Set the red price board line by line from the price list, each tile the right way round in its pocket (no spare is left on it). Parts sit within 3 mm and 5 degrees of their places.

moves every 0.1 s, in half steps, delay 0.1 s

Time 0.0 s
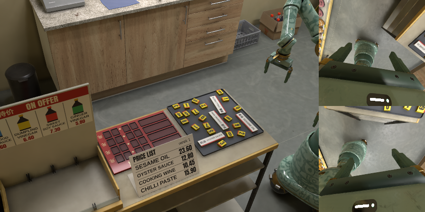C543 R662780610500600499426500568110e684694672 L696780509500600500426500568110e763731481

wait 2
B500497500
B500494501
B500491502
R500500502 B499489502
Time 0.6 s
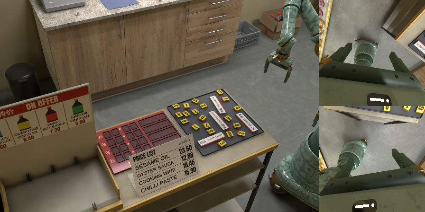C543 R660780611500600499426500568110e682694673 L695780510500600500426500567110e762731483

B499486502
L502498502 B499483503
B499480504
B499477504
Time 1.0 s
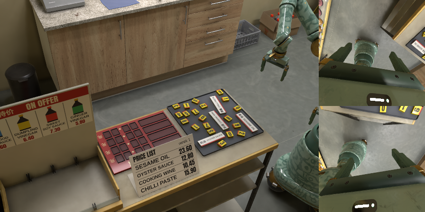C543 R656780614500600499426500567110e676694677 L691780514500600500426500567110e758731488

B499475504
B499472504
B499470505
B499468505
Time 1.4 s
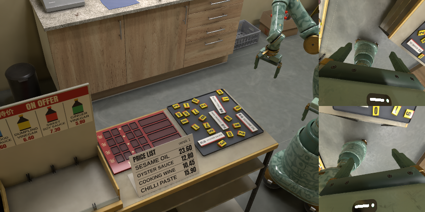C543 R647780621500600499425500566110e666694684 L684780521500600500425500566110e750731496

B499465506
B499463506
B499461507
B499459507
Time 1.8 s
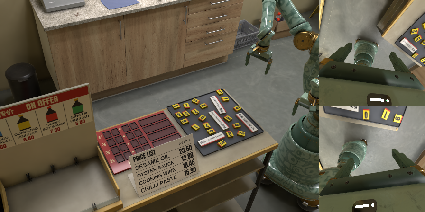C543 R636780629500600499424500565110e653694693 L674780530500600500424500565110e741731506

B498457507
B498455507
B498453508
B499452508
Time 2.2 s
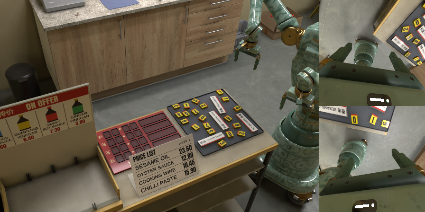C543 R621780639500600499422500563110e637694704 L662780541500600500422500563110e729731519

B499450508
B498449508
B498448509
B498447509
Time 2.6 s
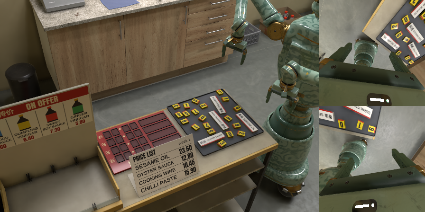C543 R604780650500600499421500561110e619694715 L648780553500600500421500561110e715731533

B498446509
B498445509
B499444509
B498444509
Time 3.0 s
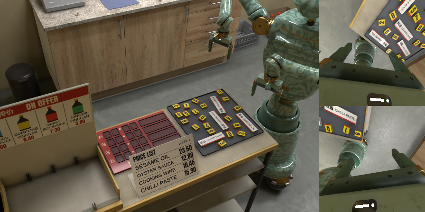C543 R586780662500600499419500559110e598694727 L632780566500600500419500559110e699731548

B498444510
B498443510
B498443509
B498443509
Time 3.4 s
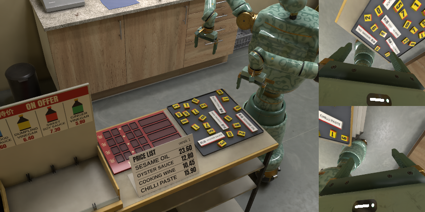C543 R566780673500600499417500556110e577694739 L615780579500600500417500556110e683731563

B499444509
B499444510
B498445510
B498446509
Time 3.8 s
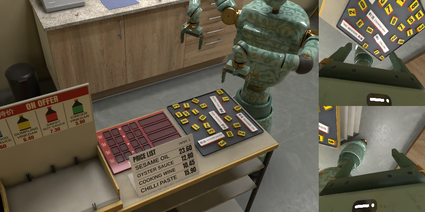C543 R546780684500600499416500554110e555694750 L598780591500600500416500554110e666731577

B498446508
B498447509
B498448509
B499450508
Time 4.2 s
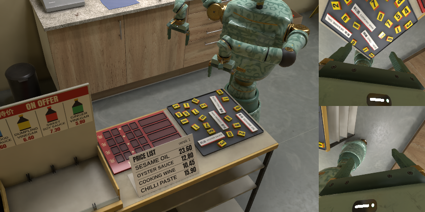C543 R527780694500600499414500552110e534694760 L581780602500600500414500552110e650731590

B499451508
B498452508
B498454508
B498456507
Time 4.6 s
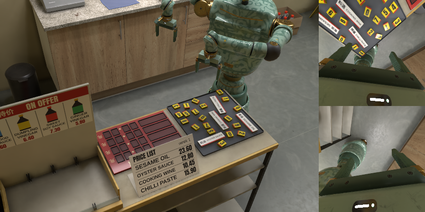C543 R510780702500600499413500550110e515694768 L566780612500600500413500550110e635731601

B499458507
B499459507
B499461506
B498464506
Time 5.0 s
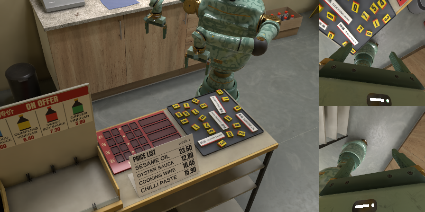C543 R494780709500600499412500548110e499694775 L552780620500600500412500548110e622731610

B498467506
B499469505
B499470505
B499473505
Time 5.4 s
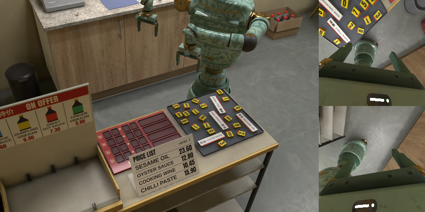C543 R482780714500600499411500546110e486694781 L542780626500600500411500546110e612731618

B499476504
B499479503
B499481503
B500484503
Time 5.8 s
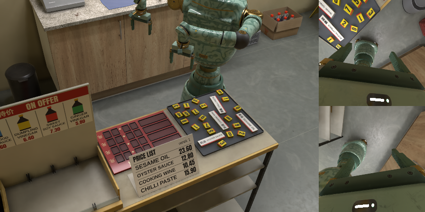C543 R474780718500600499411500545110e477694784 L534780631500600500411500545110e605731622

B500487502
B500490502
B500492501
B500495501
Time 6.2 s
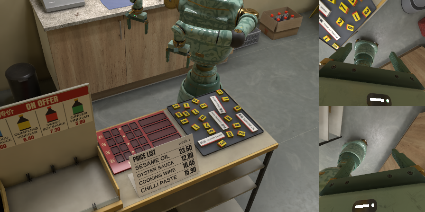C543 R469780720500600499411500545110e473694785 L530780633500600500410500545110e601731625

hold
hold
hold
R502496500 L500500500
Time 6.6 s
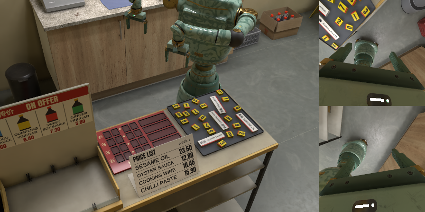C543 R468780720500600499410500545110e472694786 L529780633500600500410500544110e601731625

R500490502e497498503 L500502502e500500502
R500482502e494492507 Le501496504
R502474502e492484507 L502500500e501492506
R502468502e493476505 Le500490508
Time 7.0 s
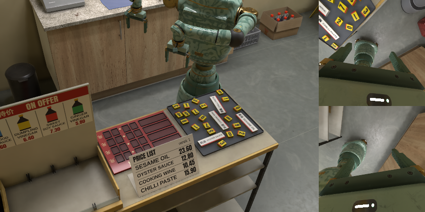C543 R468777720500600499410500545110e471692787 L529780633500600500410500544110e601730626

R500464500e493472505 Le502490509
R500464500e493470503 Le502490509
R500466500e493472503 Le502490509
R502468500e493474503 Le500488508
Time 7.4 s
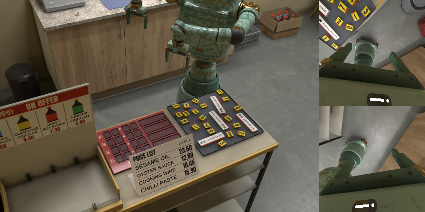C543 R468769720500600499411500545110e470686787 L529780633500600500410500544110e602728628

R502474500e496478501 L502498500e500490508
R500482500e498484502 Le501492504
R500490500e498494500
L500498500
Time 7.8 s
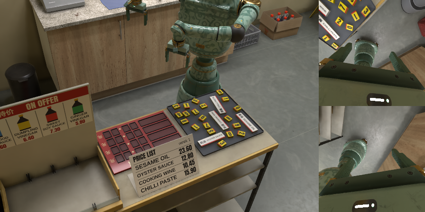C543 R468765720500600499411500545110e469683787 L529780633500600500410500544110e602726629

R500498500
hold
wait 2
L502500502
L505504503504504501500
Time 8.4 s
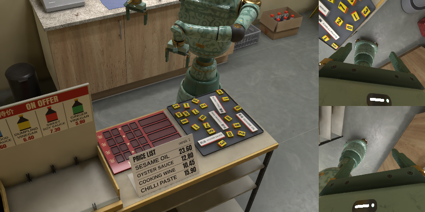C543 R468765720500600499411500545110e469683787 L529780633500600500410500545110e602726629

L515510507508508502500e518528494
L525518509511512504500e531546490
L534526511515516507500e543560489
L547530512519520508500e557572492
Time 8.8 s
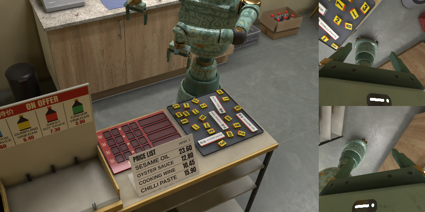C543 R468764720500600499410500545110e469683788 L533783635498600507414495551110e608735627

L560534507520520510500e570582497
L571536501517520514500e583588503
L585540494511520515500e593592514
L599542488507520514500e603588524
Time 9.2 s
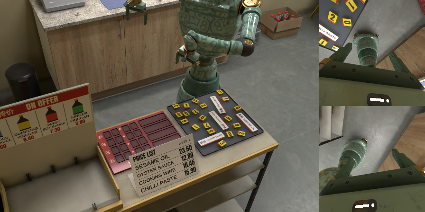C543 R468765720500600499410500545110e469683788 L547790636490597521424480562110e626754628

L610542483501518513500e611578534
L623540479496516509500e615566545
L631536479491514504500e616552551
L635532482486514499500e611536554
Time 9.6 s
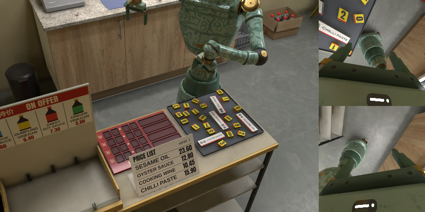C543 R468764720500600499411500545110e469683788 L571799631484596522435473571110e651768637

L634524486483514494500e603520555
L627514488480514490500e593506553
L614508492481516486500e578494545
L597502494483516484500e566488537
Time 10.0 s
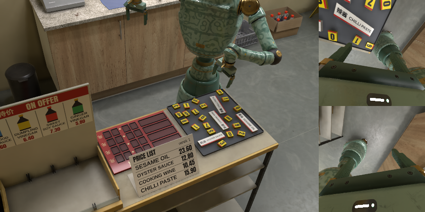C543 R468764720500600499411500545110e469683788 L602804628491599508443488581110e672771649

R500500500 L578498496486512487500e551486529
L558496498490510490500e537488520
L535496499493506492500e520490510
L516496499497502495500e508494502
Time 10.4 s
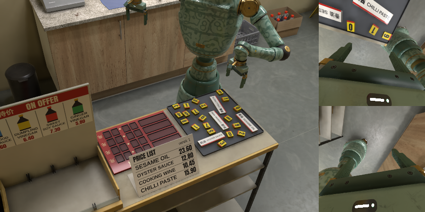C543 R468765720500600499411500545110e469683787 L615803627498600500449499586110e680768654

Le500496500
L500500500
hold
hold
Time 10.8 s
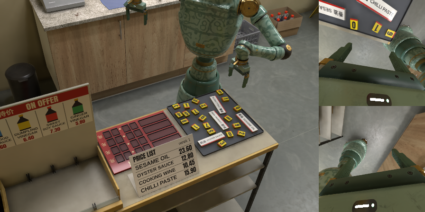C543 R468764720500600499410500545110e469683787 L616803627500600500449500586110e681768654

hold
hold
B501499500
B503497501
B506495502
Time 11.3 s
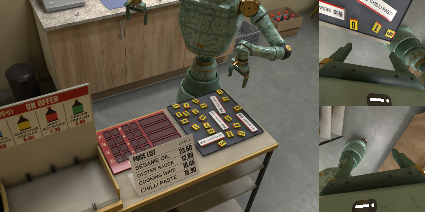C543 R468764720500600499410500545110e468683787 L616803627500600500449500586110e680768654

B509493503
B511491503
B513489503
B515487504
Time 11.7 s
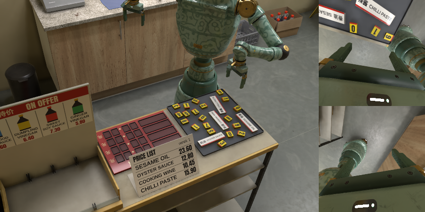C543 R463764716500600499410500544110e463683784 L611803625500600500448500585110e675768652

B517485505
B519484506
B521482506
B523480507
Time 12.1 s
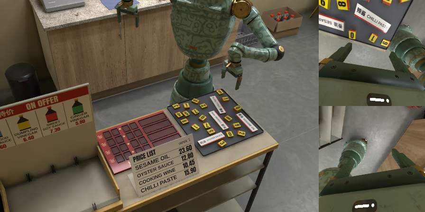C543 R453764710500600499409500542110e452683777 L603803621500600500447500585110e667768649

B524479507
B526478507
B528477508
B530475509
